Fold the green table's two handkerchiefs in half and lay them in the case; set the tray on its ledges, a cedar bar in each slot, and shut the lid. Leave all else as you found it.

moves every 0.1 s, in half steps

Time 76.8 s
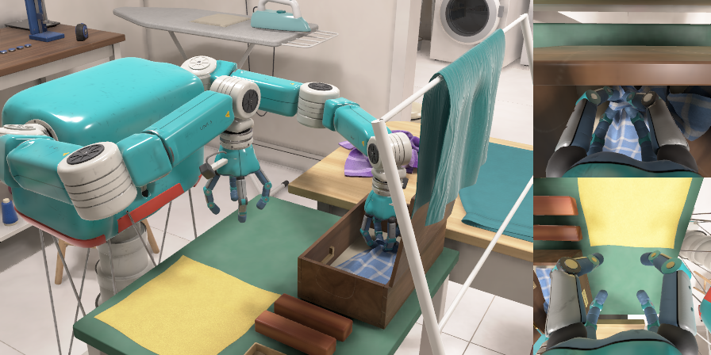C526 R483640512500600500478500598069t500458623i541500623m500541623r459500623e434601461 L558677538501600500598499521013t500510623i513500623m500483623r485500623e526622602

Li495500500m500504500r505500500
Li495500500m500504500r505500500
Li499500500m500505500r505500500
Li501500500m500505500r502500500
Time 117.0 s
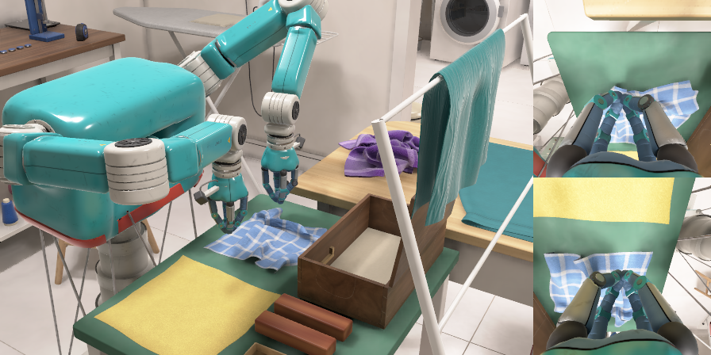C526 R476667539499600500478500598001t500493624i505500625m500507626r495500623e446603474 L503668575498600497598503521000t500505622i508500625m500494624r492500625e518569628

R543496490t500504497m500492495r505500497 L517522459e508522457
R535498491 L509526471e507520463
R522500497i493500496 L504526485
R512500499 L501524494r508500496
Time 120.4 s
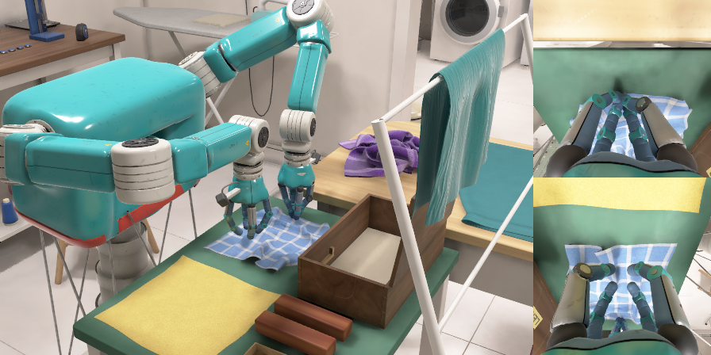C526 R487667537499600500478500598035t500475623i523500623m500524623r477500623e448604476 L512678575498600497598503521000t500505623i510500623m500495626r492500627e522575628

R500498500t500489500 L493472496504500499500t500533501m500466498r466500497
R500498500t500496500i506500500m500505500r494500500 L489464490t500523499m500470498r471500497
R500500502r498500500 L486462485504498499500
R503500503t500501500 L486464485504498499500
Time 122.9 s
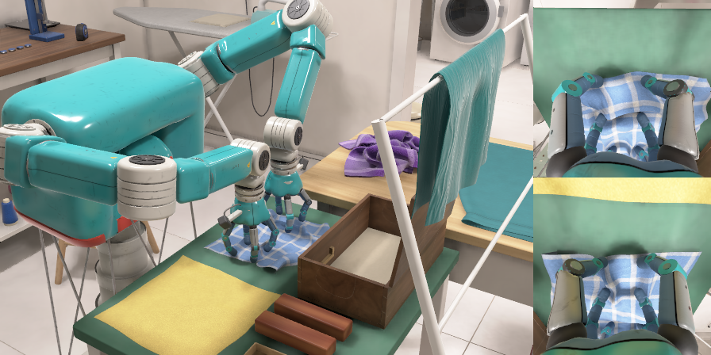C526 R488679537500600500478500598056t500465623i535500623m500535623r465500623e449612477 L505680568500600500598500522070t500542623i542500623m500459622r459500622e521575617

R499510502 L498508499r499500501
Rr500500501
R498508500
Rt500500499 L498506499r499500502
Lm500499502
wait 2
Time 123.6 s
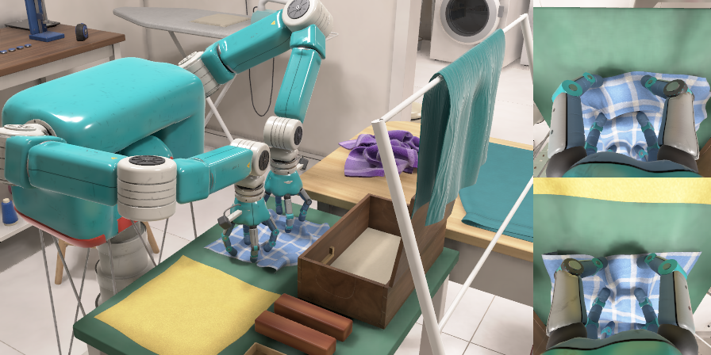C526 R488679537500600500478500598056t500465622i535500623m500535623r465500623e449612477 L505680568500600500598500521070t500542623i542500623m500459623r459500623e520575617

Rt500500501i499500501 Lr498500501
R499510502 L498508500500500502500
Rt500502500i495500500m500495500r505500500
Rt500507498i488500497m500488497r512500497 Lr497500501
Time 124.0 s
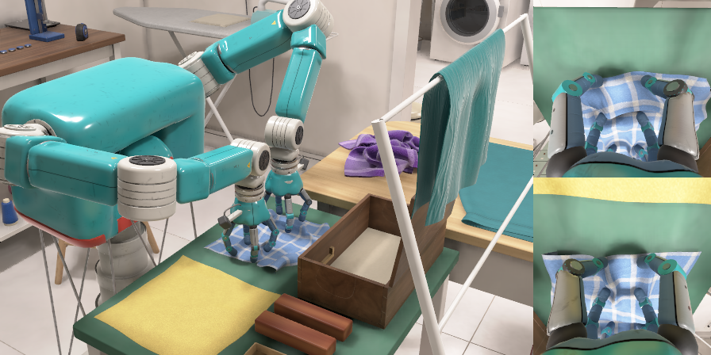C526 R488679537500600500478500598056t500466623i535500623m500535623r466500623e449612477 L505679568499600499598501521070t500542623i542500623m500459624r459500623e521575618

Rt500508498i487500497m500487497r513500497 Li499500500
Rt500505499i490500498m500491498r509500498 Lm500498500
Rt500501500i494500499m500498500
R498506500t500500501i497500501m500502502r501500501
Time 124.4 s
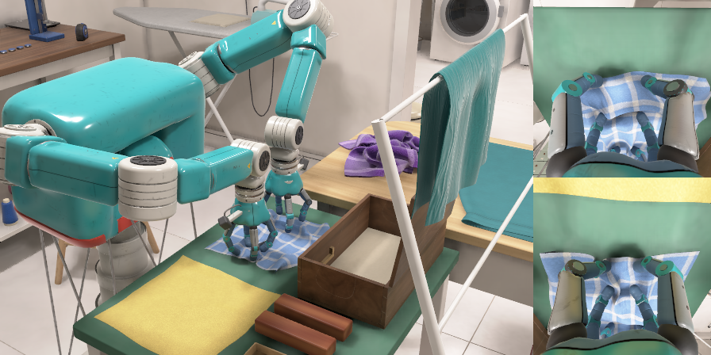C526 R488680537500600500478500598039t500471621i528500621m500524621r475500621e449613477 L505680568499600499598501521070t500542623i542500623m500459623r459500623e521575618

Ri498500501 Lr496500501
Rt500499501i499500501m500503501r498500501
Rt500500501m500503501 L498508500500500502500r496500500
R498510500r498500501
Rt500499501 Li498500500m500498500
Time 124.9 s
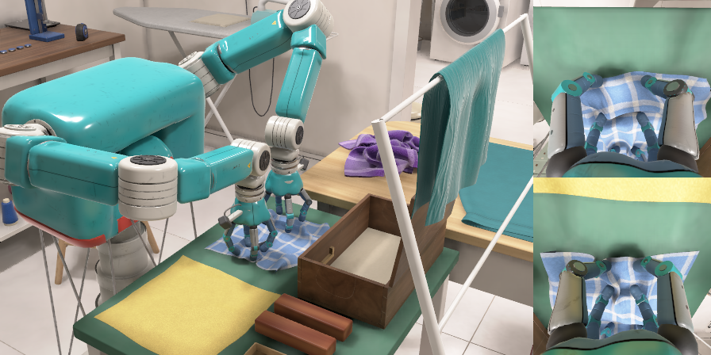C526 R488679537500600500478500598040t500471622i528500622m500525622r474500622e449612477 L505680568499600499598502521070t500542623i542500623m500459623r459500623e521575618

Rm500503501 Lr495500501
hold
Ri500500501 Lr495500501
Rr498500501
Li498500501
Ri499500501 Lt500498500i497500501m500500501r498500501
Rt500504499i492500499m500496499r505500499 L498510500t500495500i495500500m500505500r504500500
R498512500500500502500t500510497i484500495m500487495r513500495 Lr505500500
Rt500517494i476500490m500479491r522500490 Lt500495500
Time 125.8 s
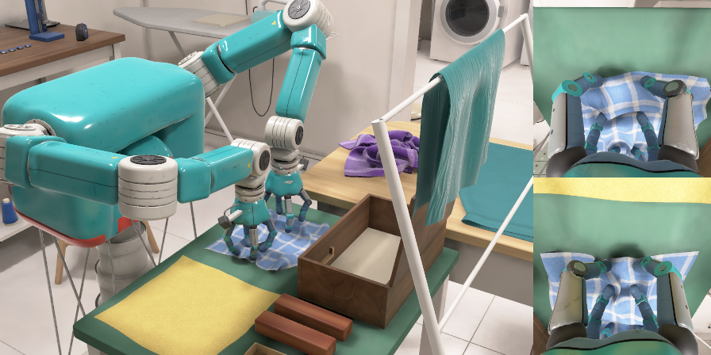C526 R488679537500600499478501598038t500472622i528500622m500524622r475500622e449612477 L505680568499600499598501521068t500541623i542500623m500459623r459500623e521576618

Ri476500490 Lt500495500i499500500m500505500r505500500
Rt500514495i486500494m500488495r512500495 Lt500499500
R497506505t500510497i491500497m500492498r507500498 Li499500500m500505500r501500500
R497508505i490500497m500491497r508500498 L498508500
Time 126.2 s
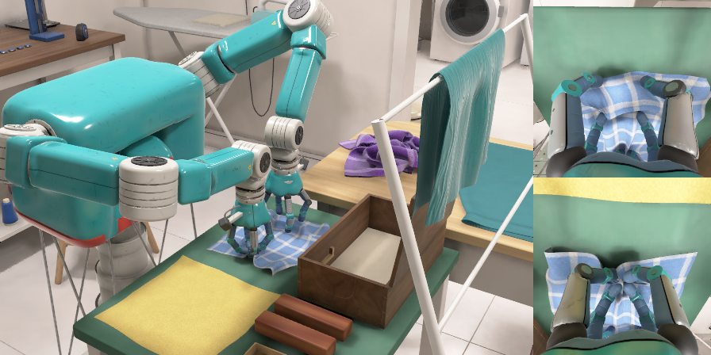C526 R488680537499600499479501598011t500485618i511500616m500510616r491500616e449613477 L505680568499600499598501522068t500541624i542500623m500459623r460500623e521575618

R497510503t500507498i489500496
Ri488500496m500489495r510500496 L498510500t500499500m500505500
Rt500508497i488500495r510500495
Ri487500495r511500495 Lt500497500i497500500m500504500r503500500
Ri487500494m500488493r511500494 Lt500490498i486500498m500514497r514500497
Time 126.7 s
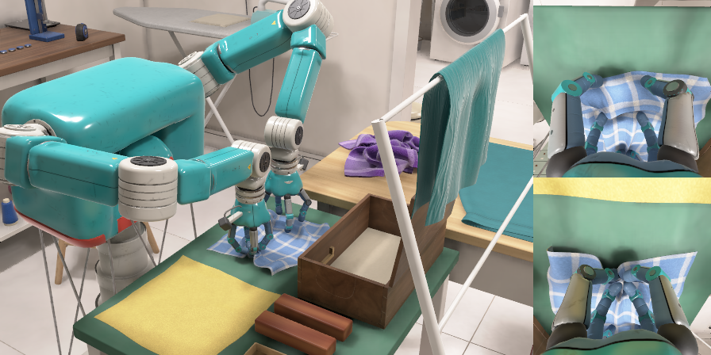C526 R488680537500600499479501598009t500487619i511500618m500510618r492500618e449613477 L505680568499600499598501522068t500541623i542500623m500460623r460500623e521575618

Rt500509496 Lt500483496i477500495m500523494r523500494
Ri486500494m500487493r512500494 Lt500479494i473500492m500527491r526500492
Lt500479495i478500493m500521493r519500494
R497510503 Lt500483495i485500495m500515495r517500494
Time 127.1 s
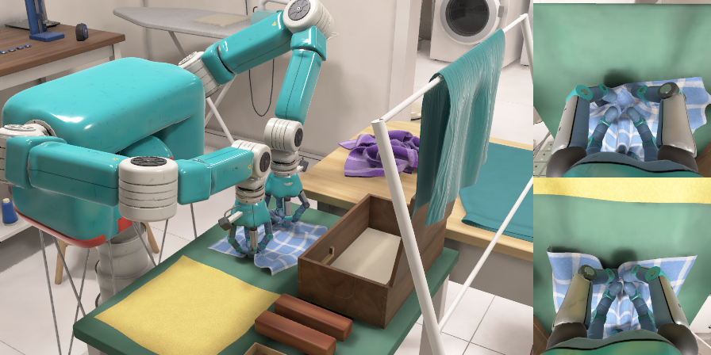C526 R488680537500600499479501598009t500487619i511500618m500510618r492500618e449613477 L505681568499600499598501521024t500523619i516500616m500485616r484500617e521576617

Rr512500493 L499506502t500488498i490500498m500510498r512500497
Rt500509496m500486492 L499506502t500491498i492500498m500509497r510500497
Ri485500493 Lt500492499i494500499m500511497r511500497
Rr513500493 L499508504t500492498i494500499m500512496r512500496
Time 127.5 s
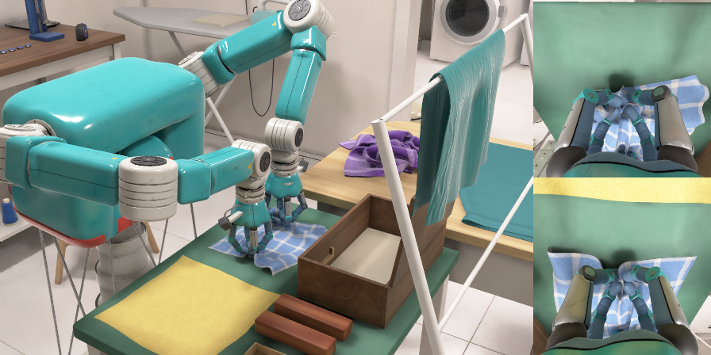C526 R488680537500600499479501598008t500488620i511500618m500510619r492500618e449613477 L505680567499600499598502521016t500516619i508500615m500487617r487500618e521576617

Lt500492498i495500499m500513496r513500495
Rt500510495 Lt500491497i495500498m500513495r513500494
Rr513500492 Li494500498m500514494r513500494
Rm500485492 L501510506t500493497r514500494
Lt500493497i493500497m500515493r514500493
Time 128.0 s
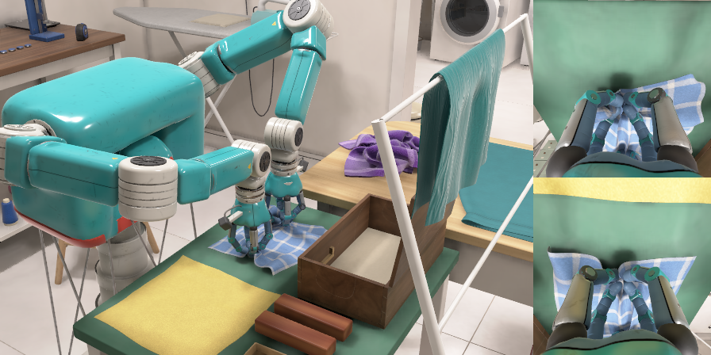C526 R488680537500600499479501598008t500488620i511500618m500510619r492500618e449613477 L505680567498600498598502521009t500511618i507500616m500488618r489500619e521576617

Lt500493497i492500496m500516493r514500493
Ri484500492r514500492 Lr514500492
Rm500485491 Lt500493497m500516492
R499506502 L501506506i491500495m500517492r514500492
R498496500 L503496505502500500500r514500492
R500478500500500500500 L505480503t500493497
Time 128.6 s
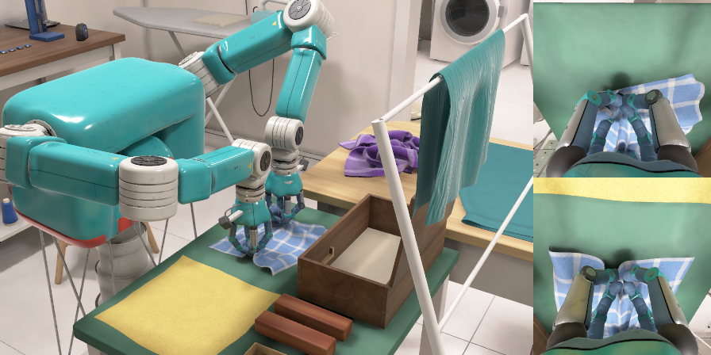C526 R488679537499600499478500598008t500488620i510500619m500509619r492500619e449613477 L505679568498600499598502521005t500508618i507500617m500489620r494500617e521576618

R503454497500500498500i484500491 L506456501500500498500i489500494m500518490r512500494
R505432497t500511494m500485491 L505432497t500494497r511500494
R507418494500500498500 L507418496500500498500t500493496i488500493m500518489r512500493
R509432494498500499500m500484491r514500491 L509432496500500498500t500504505i510500505m500494503r489500506
